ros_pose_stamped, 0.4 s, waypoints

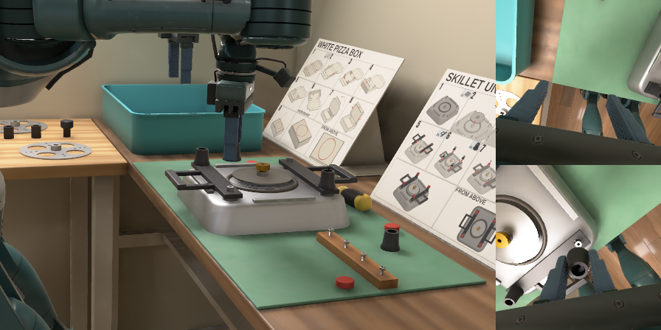R 383 -90 941, 0 0 -100, -49 -87 0, 29. L 401 296 1011, 1 -1 -100, 0 -100 1, 80. Base. Camera -54 -1245 1241, 36 90 -25, 93 -36 6
right_pose: {position: {x: 0.3831, y: -0.0899, z: 0.9411}, orientation: {x: -0.968, y: 0.251, z: 0.002, w: 0.001}}
right_gripper: {position: 0.0288}
left_pose: {position: {x: 0.4010, y: 0.2964, z: 1.0110}, orientation: {x: 1.000, y: 0.000, z: 0.004, w: 0.003}}
left_gripper: {position: 0.0802}
base: {forward: 0.0000, left: 0.0000, turn_left: 0.000}

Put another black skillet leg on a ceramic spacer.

right_pose: {position: {x: 0.3832, y: -0.0902, z: 0.9031}, orientation: {x: -0.968, y: 0.251, z: 0.002, w: 0.001}}
right_gripper: {position: 0.0000}
left_pose: {position: {x: 0.4010, y: 0.2965, z: 1.0110}, orientation: {x: 1.000, y: 0.000, z: 0.004, w: 0.003}}
base: {forward: -0.0002, left: -0.0002, turn_left: 0.000}
